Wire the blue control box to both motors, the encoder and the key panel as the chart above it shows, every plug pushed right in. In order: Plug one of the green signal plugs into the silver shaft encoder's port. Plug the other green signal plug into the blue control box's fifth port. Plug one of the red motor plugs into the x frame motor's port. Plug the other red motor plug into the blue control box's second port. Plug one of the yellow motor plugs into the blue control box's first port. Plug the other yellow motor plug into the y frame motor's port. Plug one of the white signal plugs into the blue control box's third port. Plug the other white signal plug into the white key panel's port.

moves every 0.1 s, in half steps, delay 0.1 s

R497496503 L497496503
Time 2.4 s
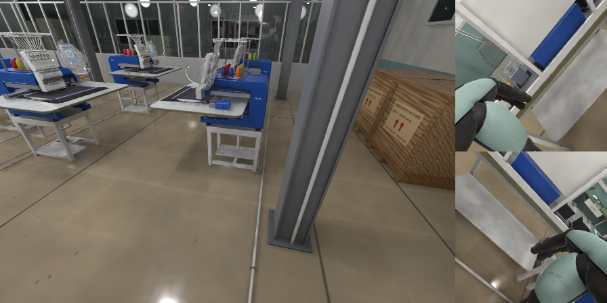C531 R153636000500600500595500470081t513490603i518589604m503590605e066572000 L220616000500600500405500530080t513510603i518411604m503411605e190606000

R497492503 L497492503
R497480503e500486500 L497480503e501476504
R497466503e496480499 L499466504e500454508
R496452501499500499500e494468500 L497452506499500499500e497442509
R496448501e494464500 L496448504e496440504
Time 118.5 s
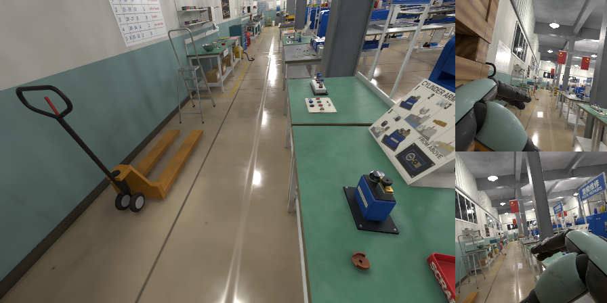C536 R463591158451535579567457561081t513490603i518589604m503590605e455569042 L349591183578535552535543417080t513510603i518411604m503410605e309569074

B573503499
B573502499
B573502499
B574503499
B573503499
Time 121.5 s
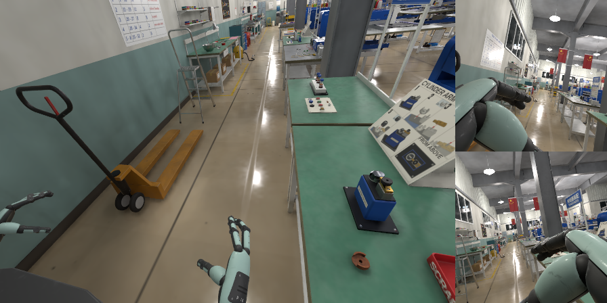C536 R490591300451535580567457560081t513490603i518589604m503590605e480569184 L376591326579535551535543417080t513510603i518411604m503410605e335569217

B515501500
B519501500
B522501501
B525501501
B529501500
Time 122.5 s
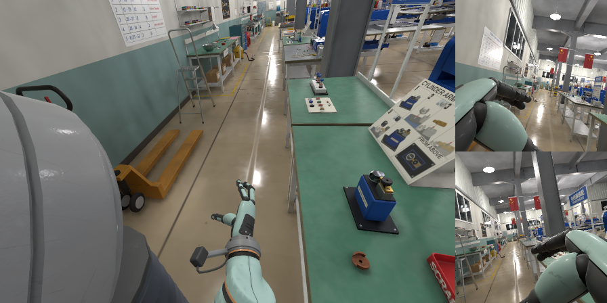C536 R495591327451535580567457560081t513490603i518589604m503590605e486569211 L381591353578535551535543417080t513510603i518411604m503410605e340569244

B548501500
B551501501
B554502501
B557502501
B559502501
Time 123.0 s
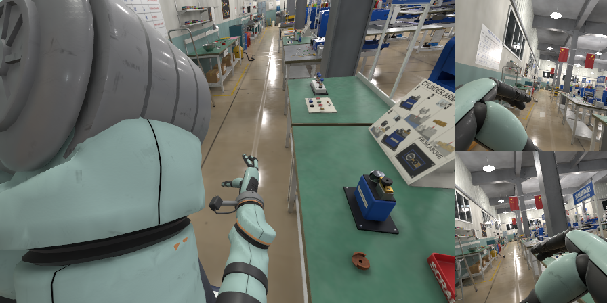C536 R500591354451535580567457560081t513490603i518589604m503590605e491569237 L386591380578535551535543417080t513510603i518411604m503410605e345569271

B561502500
B563502500
B565502501
B567502501
B568502501
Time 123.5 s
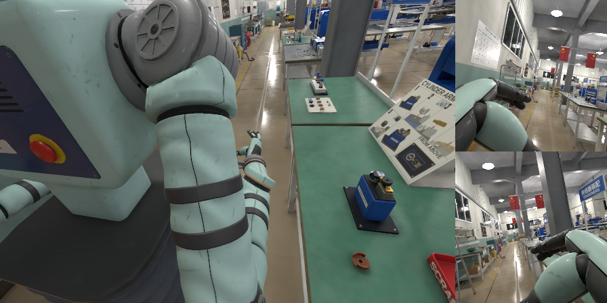C536 R506591387451535579567457561081t513490603i518589604m503590605e498569271 L392591413578535552535543417080t513510603i518411604m503410605e352569304

B570502501
B572502501
B573502501
B573502501
B574502501
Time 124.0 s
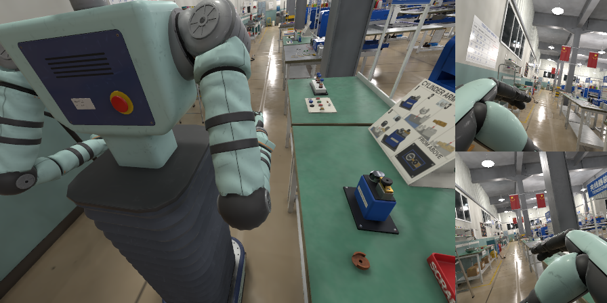C536 R514591426450536579567457561081t513490603i518589604m503590605e505569309 L399591451578535552536543417080t513510603i518411604m503410605e359569341

B575502501
B576502501
B575502501
B575503501
B576503501
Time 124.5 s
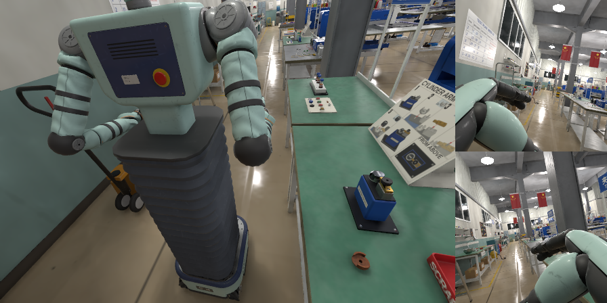C536 R521591467450536579566457561081t513490603i518589604m503590605e513569350 L406592492578535552536543417080t513510603i518411604m503410605e367569382

B575502501
B574502501
B574502501
B573502500
B572502500
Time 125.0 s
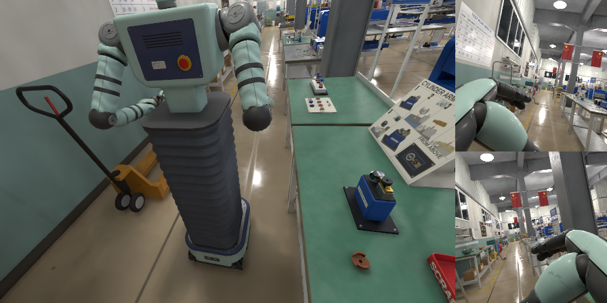C536 R528591508450536579566457561081t513490603i518589604m503590605e520569391 L413592532578535552536543417080t513510603i518411604m503410605e374569422

B570502501
B570502501
B568502501
B566502501
B564502501
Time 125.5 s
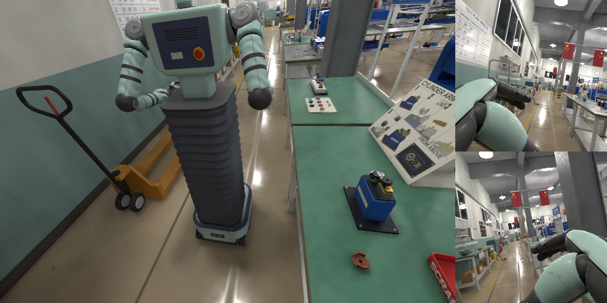C536 R535591546450536579566457562081t513490603i518589604m503590605e528569429 L420592570577535553536543417080t513510603i518411604m503410605e381569460

B562502501
B560502501
B558502500
B555502500
B552501501
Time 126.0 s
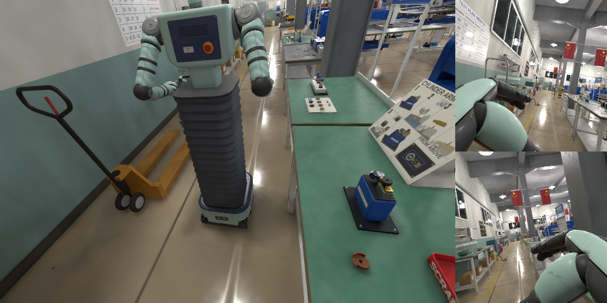C536 R540591577449536579566457562081t513490603i518589604m503590605e533569463 L425592600577535553537543418080t513510603i518411604m503410605e387569493

B550501501
B547501501
B544501500
B541502500
B538502501
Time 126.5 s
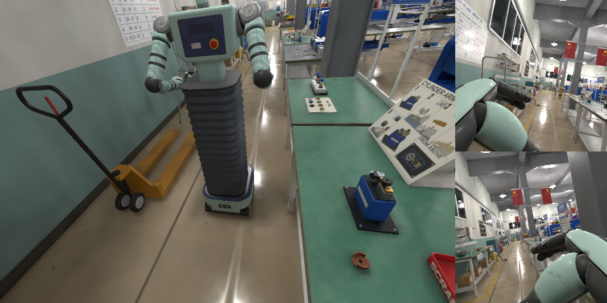C536 R545591606449536578566457562081t513490603i518589604m503590605e538569489 L430592630577535553537543418080t513510603i518411604m503410605e392569519

B534501501
B531501500
B528501500
B524500500
B520500500
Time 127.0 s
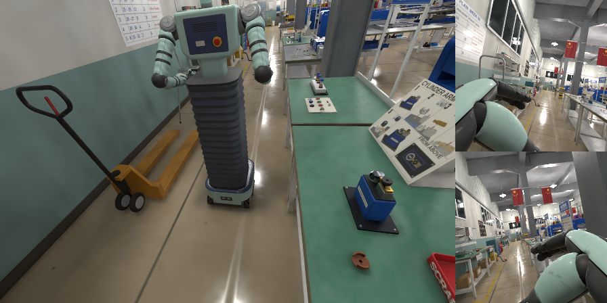C536 R548591625449536578566457562081t513490603i518589604m503590605e541569508 L433592648577535553537543418080t513510603i518411604m503410605e395569537

B517501500
B514501501
B510500501
B506500500
hold
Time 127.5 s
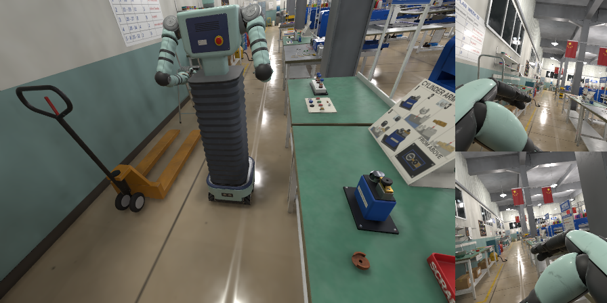C536 R549591634449536578566457562081t513490603i518589604m503590605e543569516 L434592657577535553537543418080t513510603i518411604m503410605e397569546

B502500500
B504500500
B508500500
B513500500
B517501500
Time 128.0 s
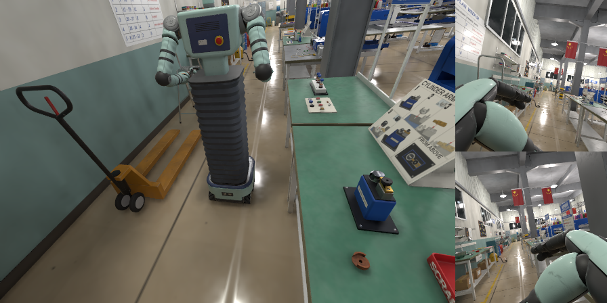C536 R550591634449535578566457562081t513490603i518589604m503590605e544569519 L434591657577535553537543418080t513510603i518411604m503410605e397569548

B520501500
B523501501
B527501501
B530501500
B534501500
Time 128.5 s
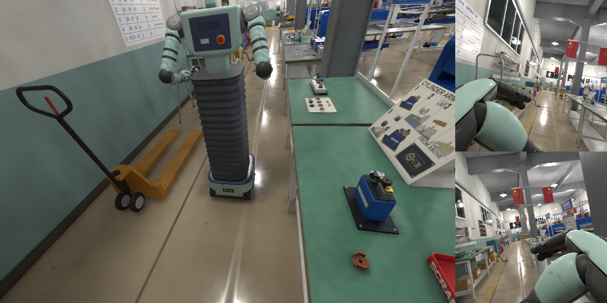C536 R551591646449536578565457562081t513490603i518589604m503590605e546569531 L436592669577535553537543418080t513510603i518411604m503410605e399569560

B537501501
B540501501
B544501501
B547501501
B549501501
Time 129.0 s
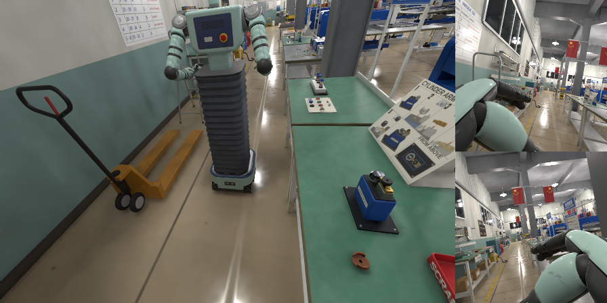C536 R555591668449535578565457562081t513490603i518589604m503590605e549569552 L440591691577535554537543418080t513510603i518411604m503410605e402569581

B552502501
B555502501
B557502501
B559502501
B562502501
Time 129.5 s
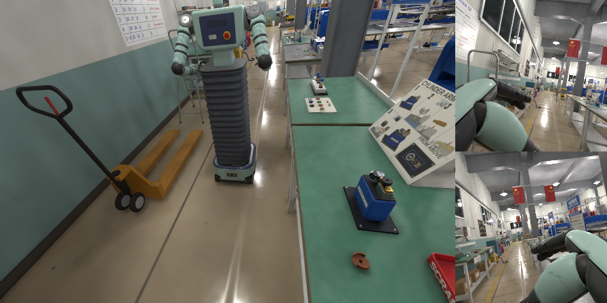C536 R559591694448535578565457563081t513490603i518589604m503590605e554569581 L444591716577535554538543418080t513510603i518411604m503410605e407569609

B564502501
B566502501
B568502501
B569502501
B571502501
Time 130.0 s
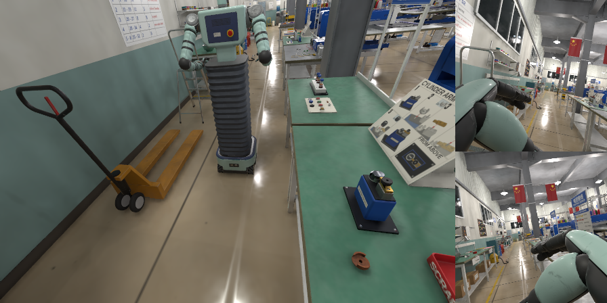C536 R565591733448536578565457563081t513490603i518589604m503590605e560569616 L449591755576535554538543418080t513510603i518411604m503410605e413569644

B572502501
B573502502
B574502502
B575502501
B575502501
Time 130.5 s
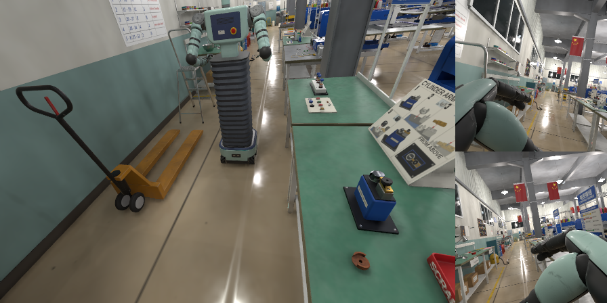C536 R570591768448536577565457563081t513490603i518589604m503590605e566569656 L454591790576535555538543418080t513510603i518411604m503410605e419569683

B575503501
B576503501
B575502501
B575502502
B575502502
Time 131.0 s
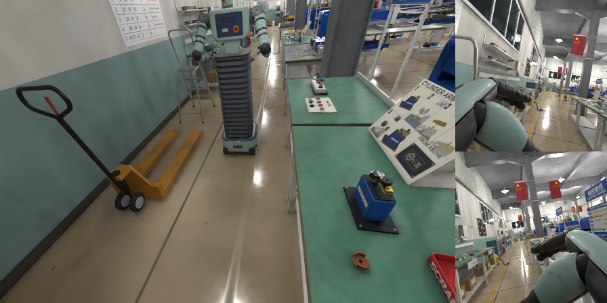C536 R576591810447536577564457563081t513490603i518589604m503590605e573569697 L460591831576535555539543419080t513510603i518411604m503410605e425569723

B575502501
B574502501
B572503501
B571503501
B570502501
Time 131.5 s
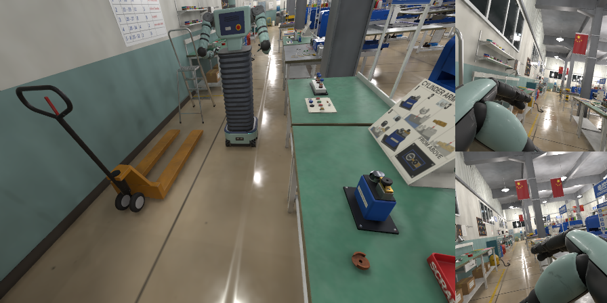C536 R582591855447536577564457564081t513490603i518589604m503590605e579569738 L466592875576535555539543419080t513510603i518411604m503410605e431569763

B569502502
B568502502
B566502501
B563502501
B561502501
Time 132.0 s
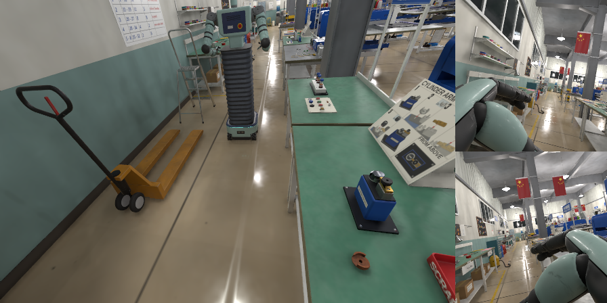C536 R586591889447536577564457564081t513490603i518589604m503590605e584569775 L471592908575535556540543419080t513510603i518411604m503410605e437569800

B559502501
B557502501
B554501501
B552501501
B549502501
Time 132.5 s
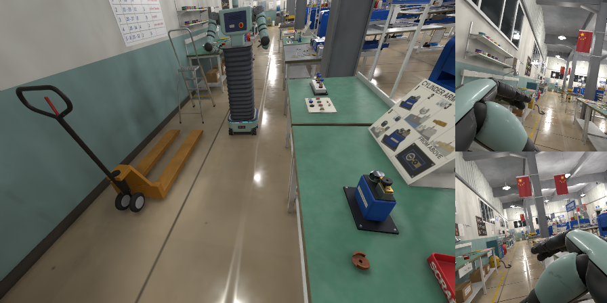C536 R591591925446536576563457564081t513490603i518589604m503590605e589569808 L475592944575535556540543419080t513510603i518411604m503410605e441569832

B546502500
B543501500
B540501501
B536501501
B533501501
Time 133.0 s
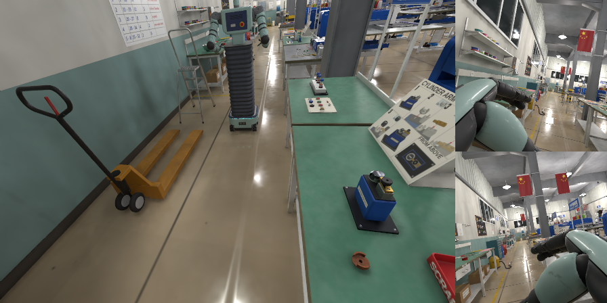C536 R594591950446536576563457565081t513490603i518589604m503590605e592569832 L478592968575535556540543419080t513510603i518411604m503410605e445569856

B530501501
B526501500
B522500500
B519500500
B516501500
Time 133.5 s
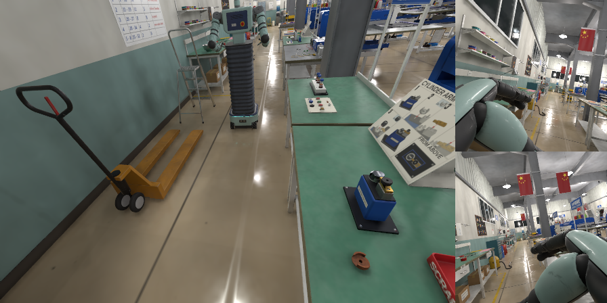C536 R596591965446536576563457565081t513490603i518589604m503590605e594569848 L480592984575535556540543419080t513510603i518411604m503410605e447569872

B512501500
B508500501
B504500500
B503501498
B507503491
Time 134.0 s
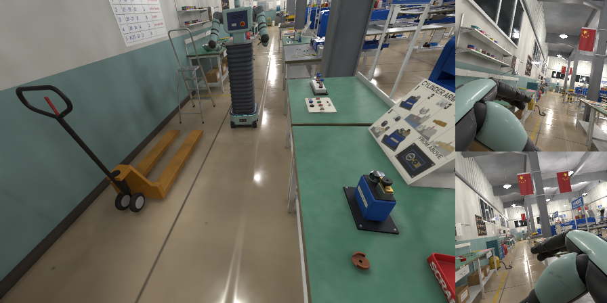C536 R596591971446536576563457565081t513490603i518589604m503590605e595569854 L481592990575535556540543419080t513510603i518411604m503410605e447569877

B515506480
B524509468
B533512458
B540515449
B546517441
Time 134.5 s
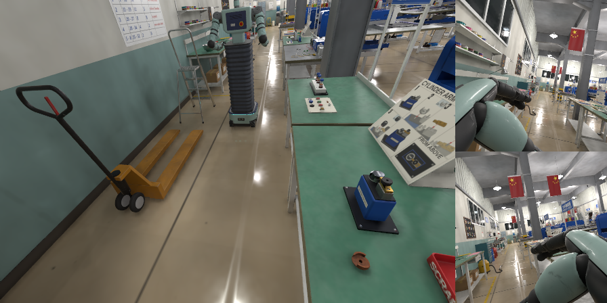C536 R600591974453535581569457558081t513490603i518589604m503590605e588569859 L486591999580535549533544416080t513510603i518411604m503410605e442570897

B552518433
B556519428
B559521425
B561521423
B562521422
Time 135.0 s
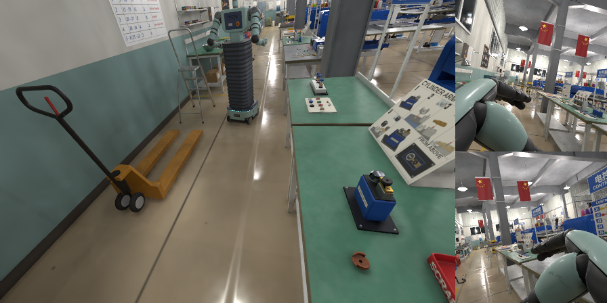C536 R610591985475536590581457539081t513490603i518589604m503590605e569569876 L507591999590535527510543410080t513510603i518411604m503410605e438569948

B560520424
B557519427
B553518432
B548517439
B542515447
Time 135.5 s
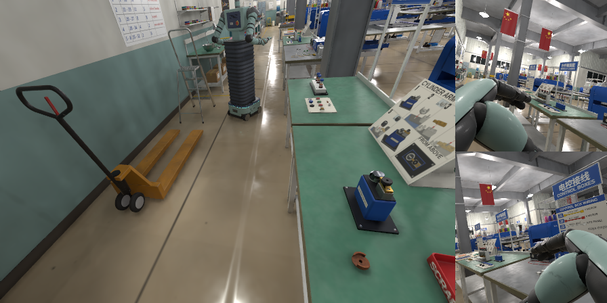C536 R624591993501536593589457515081t513490603i518589604m503590605e554569899 L542592999594535501485543411080t513510603i518411604m503410605e449569999

B534513456
B526510466
B518507477
B509504488
B504503493
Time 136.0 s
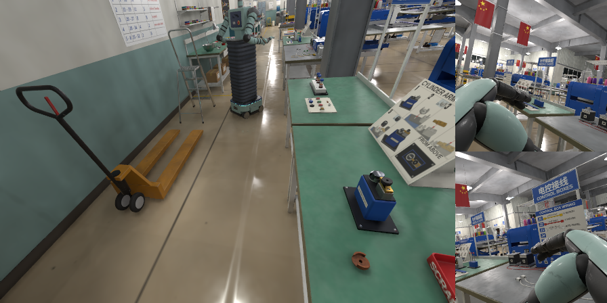C536 R633591996516536592590457501081t513490603i518589604m503590605e549569913 L564592999593535487471543414080t513510603i518411604m503410605e461569999

B504508489
B508517479
B513526467
B518534456
B523540446
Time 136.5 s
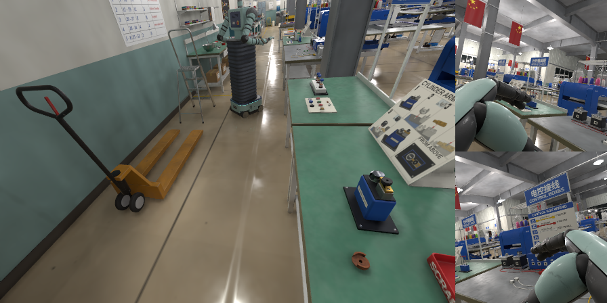C536 R631591995522535591590457494081t513490603i518589604m503590605e542569921 L569591999592535481466544417080t513510603i518411604m503410605e463569999

B526546438
B529551432
B531554428
B533556424
B534557422
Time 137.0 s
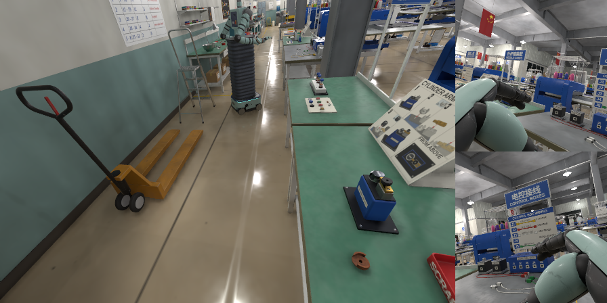C536 R626591999543535583586457474081t513490603i518589604m503590605e522569953 L590591999584535459447543427080t513510603i518411604m503410605e475569999

B533557423
B532556426
B531553430
B528548435
B524543442
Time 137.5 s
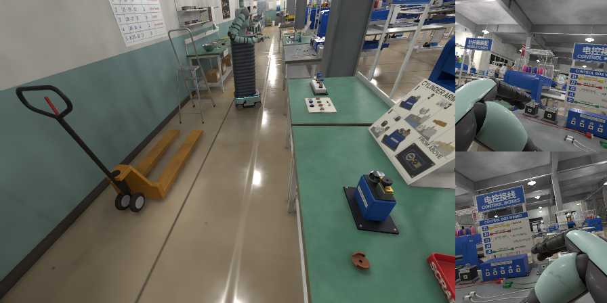C536 R623591999565536567575457450081t513490603i518589604m503590605e508569996 L620592999569535437428543445080t513510603i518411604m503410605e504569999

B521537450
B517530460
B512522471
B507513483
hold
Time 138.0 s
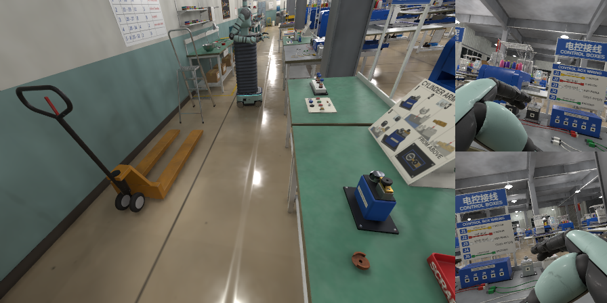C536 R624591999576536555566457438081t513490603i518589604m503590605e506569999 L641592999557535426420543459080t513510603i518411604m503410605e528569999

hold
hold
hold
hold
hold
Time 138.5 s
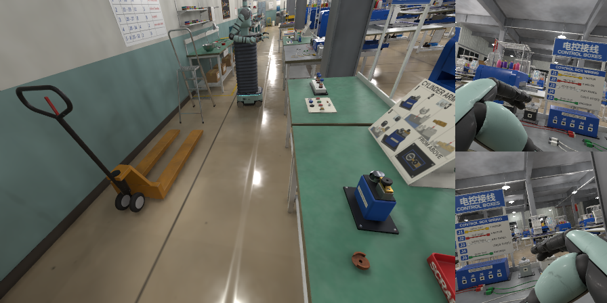C536 R623591999576535554565457437081t513490603i518589604m503590605e506569999 L641591999556535425419543460080t513510603i518411604m503410605e530569999

hold
hold
hold
hold
L503498497501500499500
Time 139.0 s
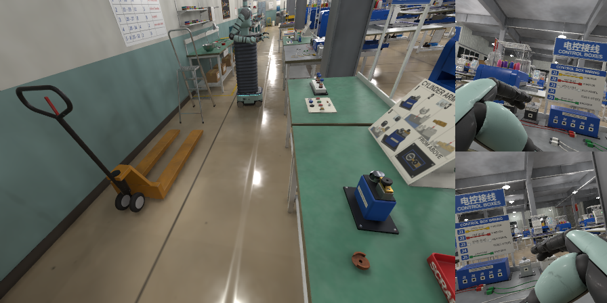C536 R623591999576536554565457437081t513490603i518589604m503590605e506569999 L642592999556535425419543460080t513510603i518411604m503410605e529569999

L508496494507504496500
L516494487518508490500
L521492479533514482500
L525490469545520472500e540512531
L531486463557524460500e551514537
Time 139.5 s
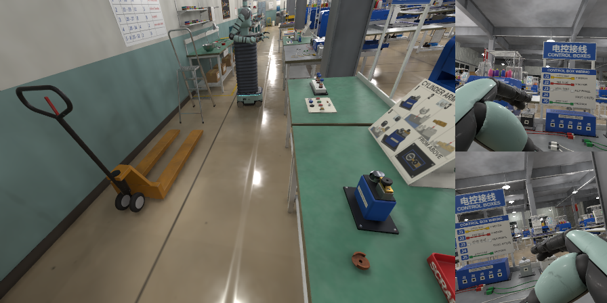C536 R623591999576536554565457437081t513490603i518589604m503590605e506569999 L644591999555541427421555471080t513510603i518411604m503410605e533571999

L538482459569526451500e564516541
L544480459578528439500e578514547
L550474459586530428500e590508551
L554468460593530415500e602502554
L558462462599530401500e610492554
